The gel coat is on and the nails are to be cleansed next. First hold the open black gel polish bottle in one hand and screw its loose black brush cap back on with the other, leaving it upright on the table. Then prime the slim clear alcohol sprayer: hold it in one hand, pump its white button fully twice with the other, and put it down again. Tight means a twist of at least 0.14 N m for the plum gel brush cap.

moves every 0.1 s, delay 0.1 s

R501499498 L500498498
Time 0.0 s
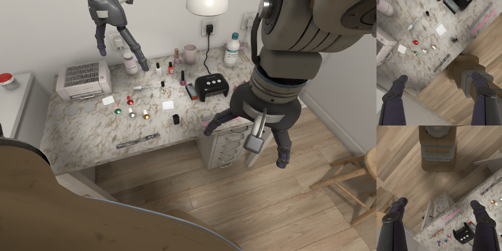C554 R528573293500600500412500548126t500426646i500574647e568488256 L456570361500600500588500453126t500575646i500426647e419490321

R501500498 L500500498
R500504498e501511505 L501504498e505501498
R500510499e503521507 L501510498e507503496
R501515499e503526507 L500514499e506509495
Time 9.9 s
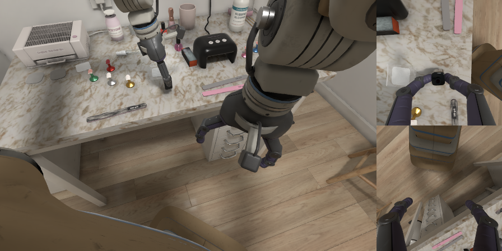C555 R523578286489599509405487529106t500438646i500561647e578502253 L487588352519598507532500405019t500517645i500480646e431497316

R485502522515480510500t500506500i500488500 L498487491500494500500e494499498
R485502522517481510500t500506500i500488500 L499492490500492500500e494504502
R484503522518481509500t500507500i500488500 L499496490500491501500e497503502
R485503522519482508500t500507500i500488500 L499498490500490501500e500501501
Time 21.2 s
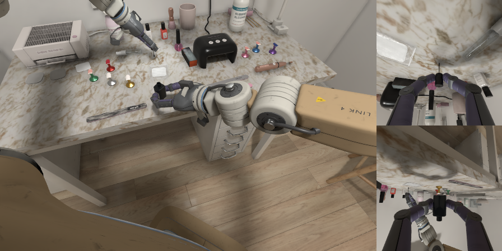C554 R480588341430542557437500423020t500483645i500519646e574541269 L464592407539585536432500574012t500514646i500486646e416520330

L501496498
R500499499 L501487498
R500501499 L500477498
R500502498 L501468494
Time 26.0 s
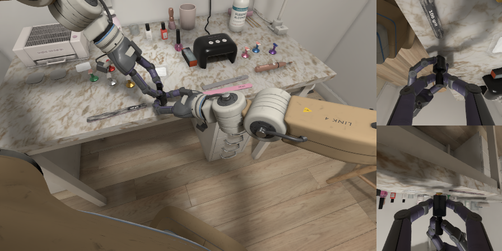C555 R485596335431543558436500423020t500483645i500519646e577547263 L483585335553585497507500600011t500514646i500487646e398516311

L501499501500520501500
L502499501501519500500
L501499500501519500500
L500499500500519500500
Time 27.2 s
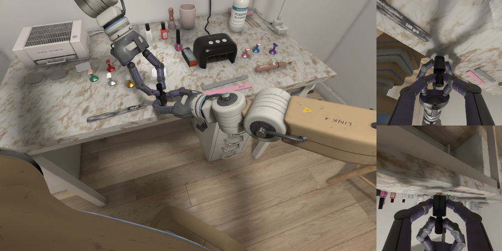C555 R485596335431543558436500423020t500483645i500519646e577547263 L483586336546585475548499588011t500514646i500487646e408511316

Lt500492497i500510496
Lt500497499i500504499
Lt500501500i500499500
Lt500503500i500497500
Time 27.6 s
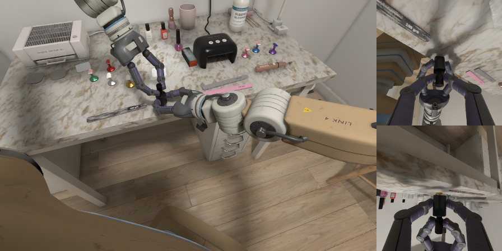C555 R485596335431543558436500423020t500483645i500519646e577547263 L483586336546585475548499588012t500515646i500486646e408511316

Lt500505500i500495500
Lt500509500i500491500
Lt500507500i500493500
Lt500503500
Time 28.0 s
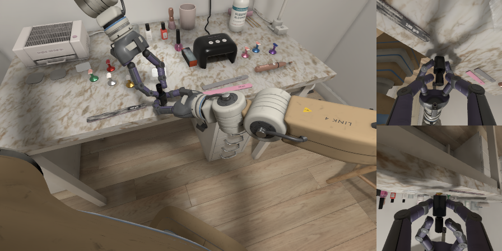C555 R485596335431543558436500423020t500483645i500519646e577547263 L483586336546585475548499588026t500522646i500480647e408511315

hold
hold
hold
hold
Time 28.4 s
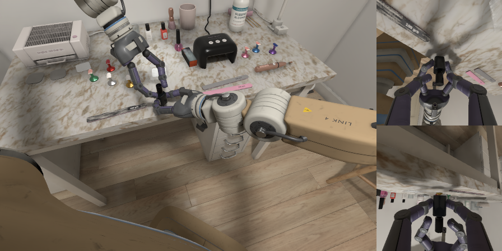C555 R485596335431543558436500423020t500483645i500519646e577547263 L483586336546585475548499588030t500523646i500477646e408511315

L501499498500499501500
L501498498497493504500
L501497498494485508500
L501496499492476512500
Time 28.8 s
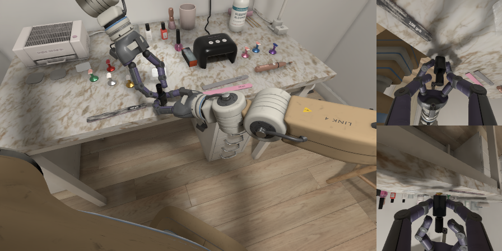C554 R480595341431543558436500423020t500483645i500519646e573546269 L478585342544587477537506593030t500523646i500477646e405509321

L501496498489468515500
L501496498489465516500
L501497498490465516500
L502497498491464515500e515496505
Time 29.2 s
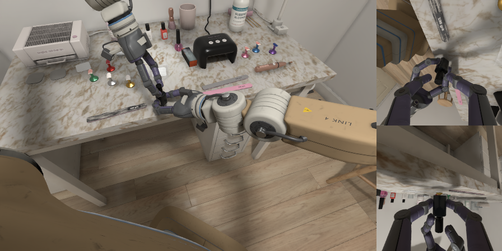C555 R485596335431543558436500423020t500483645i500519646e577547263 L483585336535592481492523597030t500523646i500477646e413508316

L502497498493463514500
L501497498493462514500
L501498498494462514500t500498500i500501500
L502498498496462513500t500495499i500506499
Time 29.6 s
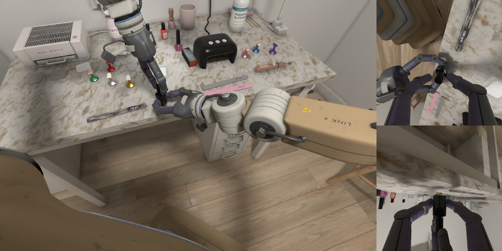C555 R485596335431543558436500423020t500483645i500519646e577547263 L483585336524596487438525574030t500523646i500477646e418505317

L502498498497462512500t500499500i500501500
L501499498498462511500i500501500e516499504
L501500498499461510500
L501500498500460510500
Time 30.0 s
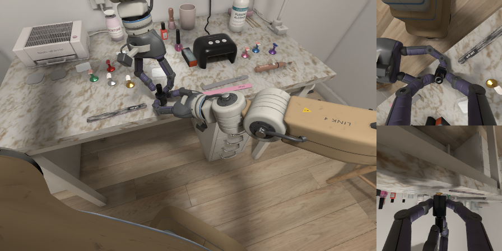C555 R485596335431543558436500423020t500483645i500519646e577547263 L483585336511599494403512520026t500522646i500479646e426503319

L501500498501461510500
L501500498502468508500
L501500498502476505500
L501499498501485503500
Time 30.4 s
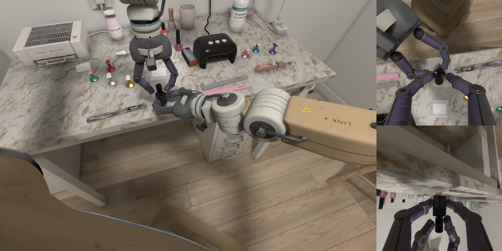C555 R485596335431543558436500423020t500483645i500519646e576547263 L483586336502600498403501476026t500522646i500479646e432502319

L500498499501492502500
L500498499
hold
hold
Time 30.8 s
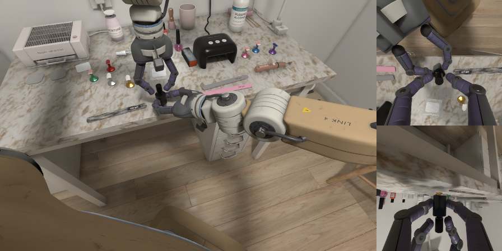C555 R485596335431543558436500423020t500483645i500519646e576547263 L483586336500600499406499466026t500522646i500479646e434501319

L500499498
L500500498t500494500i500504501
hold
Lt500494500i500505500
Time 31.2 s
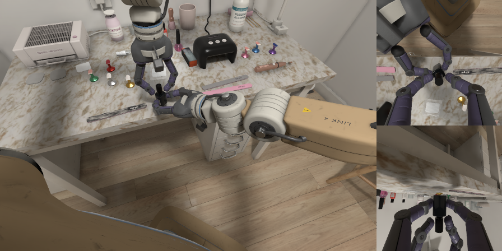C555 R485596335431543558436500423020t500483645i500519646e577547263 L483586336500600499406499466022t500519646i500481647e434501319

Lt500494500i500506500
Lt500494500i500506500
Lt500499499i500502499
Lt500490495i500516493
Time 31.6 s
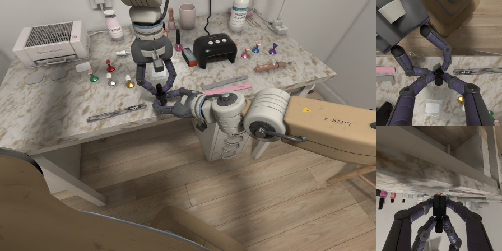C555 R485596335431543558436500423020t500482645i500519646e577547263 L483586336500600499406500466013t500514647i500484648e434501319

L501499499500499500500t500481490i500529484
L500499499500503500500t500474486i500537477
L500498498500523500500
L500498498500544499500
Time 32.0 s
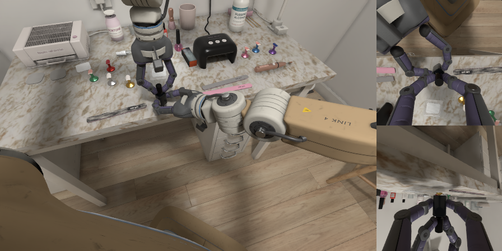C555 R485596335431543558436500423020t500483645i500519646e577547263 L483586336500600499404500472009t500512646i500486646e434501319

L500498499500553499500t500475486e502499499
L500498499500555500500e503502501
L501498498500554500500
L501498498500556500500e503501501
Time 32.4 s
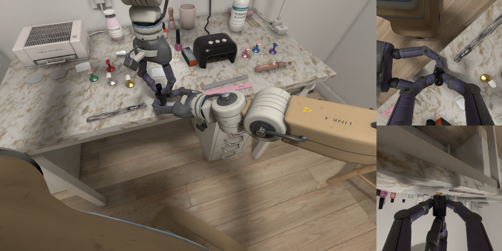C555 R485596335431543558436500423020t500483645i500519646e577547263 L483586336500600499412500548009t500512645i500486646e434500318

L500498498500556500500
L500498499500555500500e501502502
L500498499500556499500
L500499498500555499500e501502501
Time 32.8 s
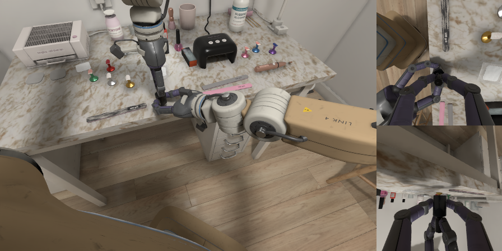C555 R485596335431543558436500423020t500483645i500519646e577547263 L483586336500600499486501599009t500512645i500486646e434500318

L500498498500556500500e502503502
L500498498500555500500
L501498498500554500500e502501501
L500498498500556500500
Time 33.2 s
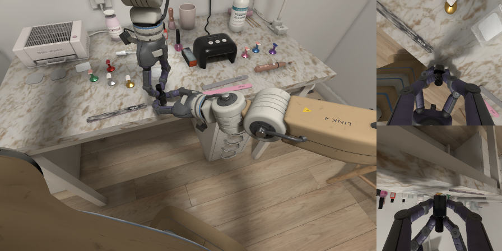C555 R485596335431543558436500423020t500483645i500519646e577547263 L483586336500600500556501583009t500512645i500486646e434500318

L500498499500555500500e501502501
L500498498500557500500
L499498498500557500500e501502501
L499498498500555500500
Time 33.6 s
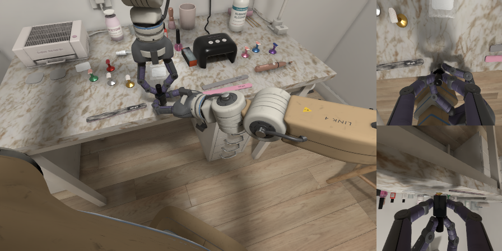C555 R484596335431543558436500423020t500483645i500519646e577547263 L483586336500600500600500504009t500512645i500486646e434500318

L500499499499555500500e501501501
L500498499500556500500e502502502
L500498499500556500500
L500498498500553500500e501500500
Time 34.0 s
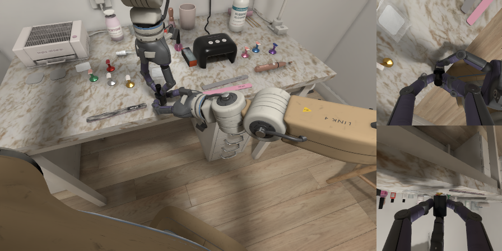C555 R485596335431543558436500423020t500483645i500519646e576547263 L483586336500600500578500438009t500512645i500486646e434500319

L500498498500540500500
L500498499500522500500
L500498499500509500500
hold
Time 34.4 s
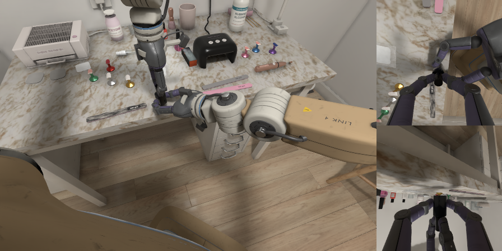C555 R485596335431543558436500423020t500483645i500519646e577547263 L483586336500600500538500408009t500512645i500486646e434500318

L500498499500500500500
hold
Lt500481490i500528485
Lt500493497i500510496
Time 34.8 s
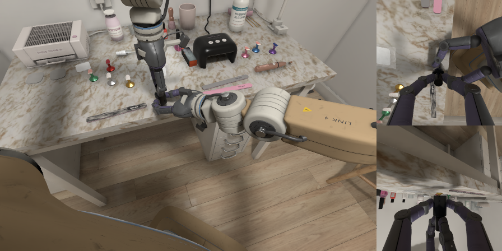C555 R485596335431543558436500423020t500483645i500519646e576547263 L483586336500600499538499407009t500512645i500486646e434500318

Lt500501500i500499500
Lt500503500i500497500
Lt500505500i500496500
hold
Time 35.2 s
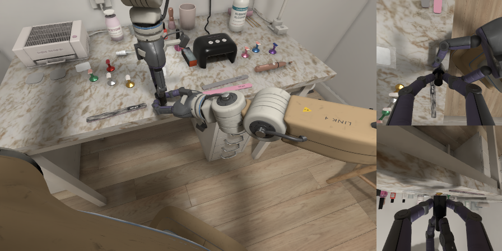C555 R485596335431543558436500423020t500483645i500519646e576547263 L483586336500600499538500408015t500515646i500484646e434499318

hold
Lt500502500
L501498498500497500500t500502500i500499500
L501498498500479500500e500506504
